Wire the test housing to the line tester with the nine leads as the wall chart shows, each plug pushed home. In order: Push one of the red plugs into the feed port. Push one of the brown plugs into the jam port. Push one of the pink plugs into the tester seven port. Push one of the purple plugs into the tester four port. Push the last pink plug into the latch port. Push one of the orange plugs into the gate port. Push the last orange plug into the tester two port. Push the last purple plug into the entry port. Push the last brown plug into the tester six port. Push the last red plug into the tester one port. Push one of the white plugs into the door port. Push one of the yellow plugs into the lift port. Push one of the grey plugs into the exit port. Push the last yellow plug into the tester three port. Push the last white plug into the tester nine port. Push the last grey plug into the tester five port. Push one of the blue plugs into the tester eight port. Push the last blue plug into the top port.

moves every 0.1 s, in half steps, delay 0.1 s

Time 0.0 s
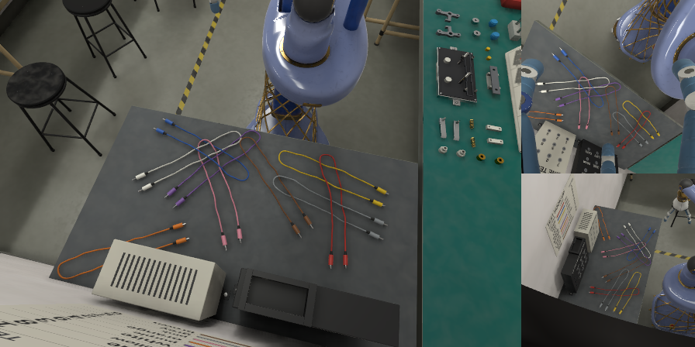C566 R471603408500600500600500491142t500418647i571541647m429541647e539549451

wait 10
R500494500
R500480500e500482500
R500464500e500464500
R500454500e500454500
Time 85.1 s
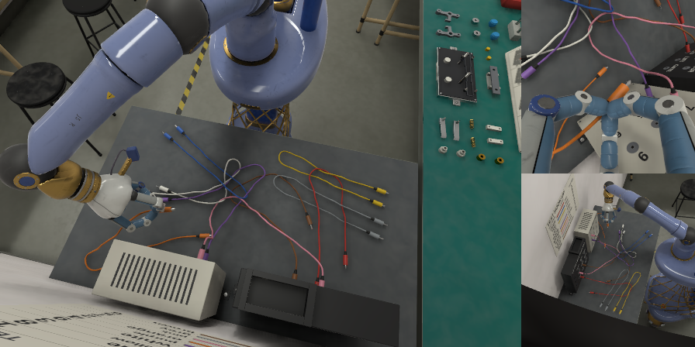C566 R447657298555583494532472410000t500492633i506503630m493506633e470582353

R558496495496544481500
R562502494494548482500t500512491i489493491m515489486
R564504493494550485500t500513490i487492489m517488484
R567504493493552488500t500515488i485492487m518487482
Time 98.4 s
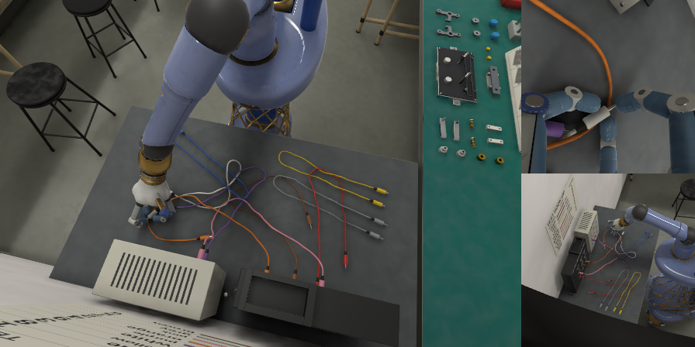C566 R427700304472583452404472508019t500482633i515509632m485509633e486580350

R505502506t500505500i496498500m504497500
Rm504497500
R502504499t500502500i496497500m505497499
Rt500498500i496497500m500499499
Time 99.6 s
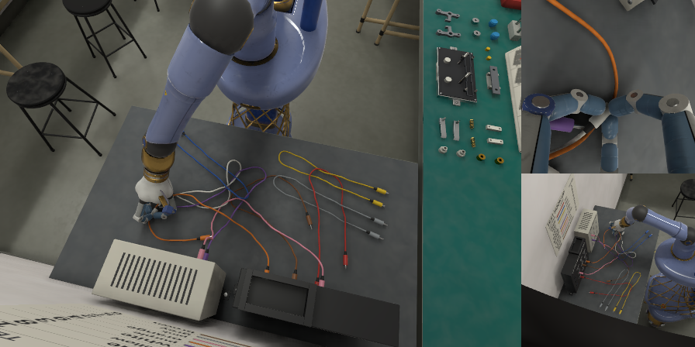C566 R428700305472583452404472508008t500488632i509504631m490508632e487580350

Rt500505497i494497496m508493494
R500498500t500504498i495498497m506494495
hold
hold
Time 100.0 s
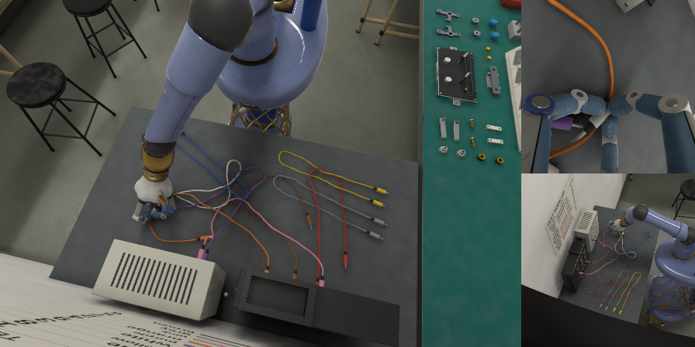C566 R428699305472583452404472508007t500488632i509504631m490508633e487579350

R495498496500508500500
R487494492502516499500t500506496i493497495m508493493
R482490489503522498500m509493493
R479490488503526498500
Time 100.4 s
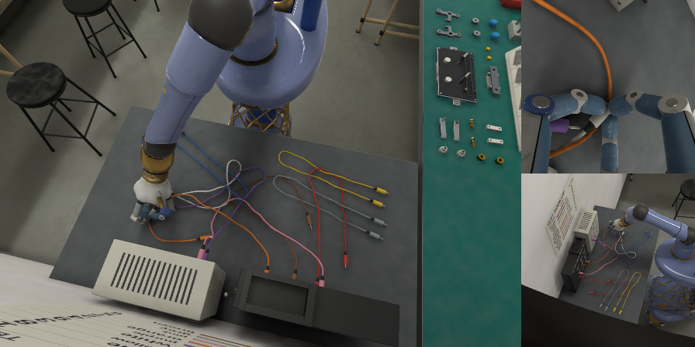C566 R426698305469583454405472514007t500488632i509504631m490508633e487578351

R477490489503530498500
R477492492503532498500
R474494499502532499500
R476496505500534500500
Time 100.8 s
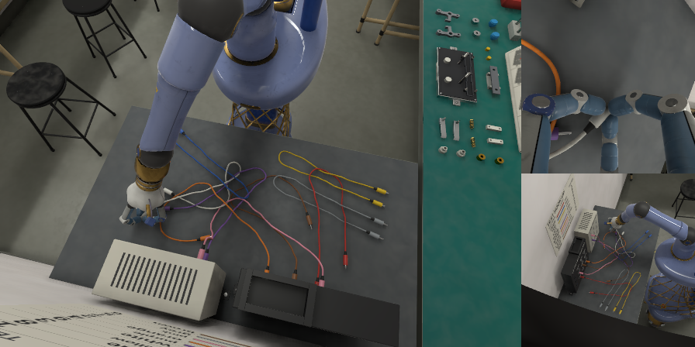C566 R421696303462585463409474533007t500488632i509504631m490508633e483577352

R475498510501536502500
R475500513501536502500
R474502512500534500500i493497495
R475502513500534500500
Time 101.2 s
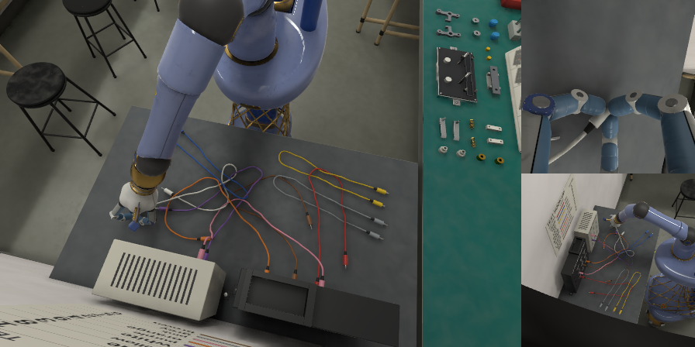C566 R416696305454585474421474555007t500488632i509504631m490508633e484578351

R477506517501532502500
R480510517501532502500
R481512519500530500500
R481512519500528500500e489514495
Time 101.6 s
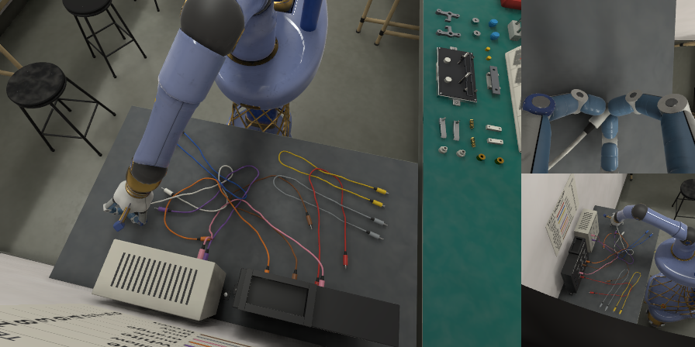C566 R410698309448585488439474575007t500488632i509504631m490508633e483583349

R485510516501524502500e489514495
R489508513500518500500e496512495
R493504508500510500500e499508496
hold
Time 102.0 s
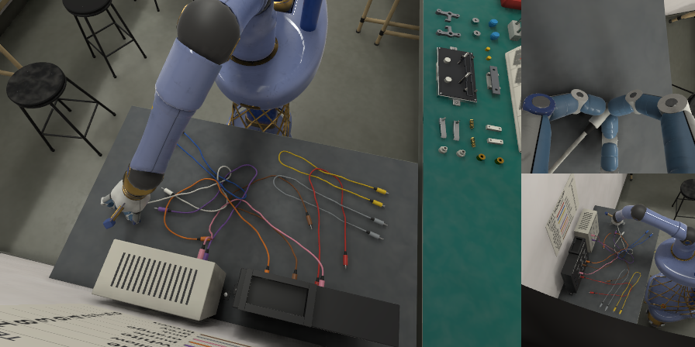C566 R407700313447585496451474583007t500488632i509504631m490508633e482585348

R500500500
hold
hold
Rt500505497i495498496m507494495
Rt500502499i498499499m502498498
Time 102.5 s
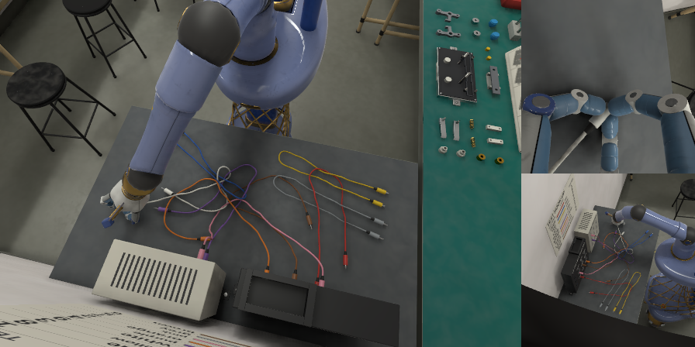C566 R407700313447585497452473584007t500488632i509504631m490508633e482585348

Rt500499500i501500500m499500500
Rt500498500i501501500m499501500
Rt500498500i502501500m498501500
Rt500498500i503502500
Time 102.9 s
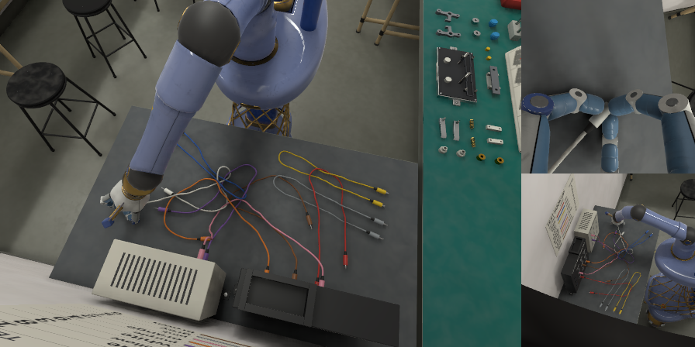C566 R407700313447585497452473584010t500486632i509504631m488509633e482585348

Rt500495500i507504501m495502500
Rt500493500i508505500m493502499
Ri507505501
Rt500495501m495501500
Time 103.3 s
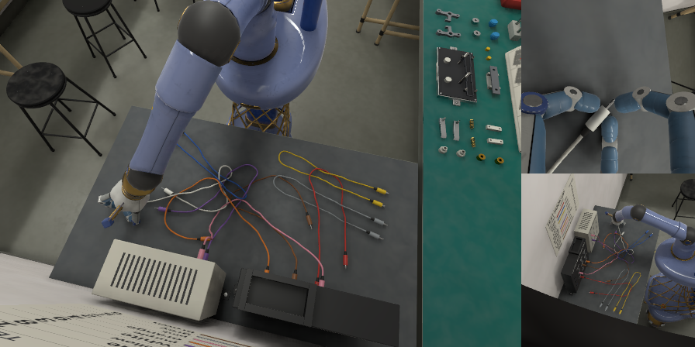C566 R407700313447585497452473584022t500481632i516508632m484511632e482585348

Rm496500501
Rt500497501
Rm497500501
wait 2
R500496500
R500486500t500498501
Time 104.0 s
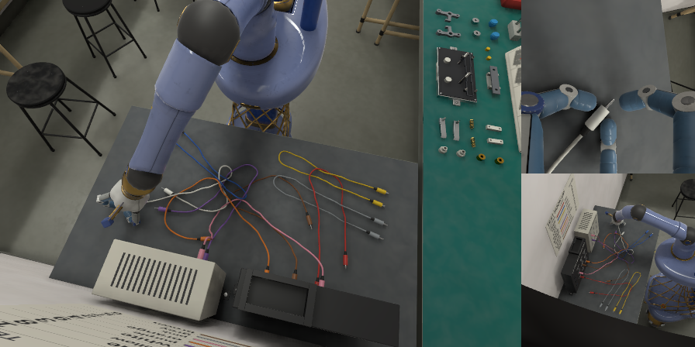C566 R407699313447585496452474584028t500478632i519511632m481511632e482585348

R500468500t500500501m499500500
R500452500t500501500m501500500
R500438500m502500500
R500428497500498500500t500504499i498499500m503499500
